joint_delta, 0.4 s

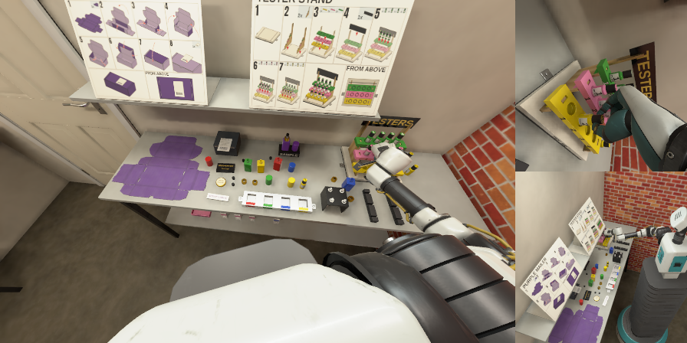R joints -14 56 87 3 -45 33, 387 -655 113, -4 -54 -84, 96 -26 12, 7, tips 16 30 124, 16 59 126, 6 45 63, -11 43 56, -22 42 51. Torso joints 439. Base. Head -14 55. Camera 61 -24 711, 55 -14 -82, -24 -97 0

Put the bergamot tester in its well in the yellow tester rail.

R499499499498502501499t500499500i500501500m500500501r500500500l500500500 B500500500
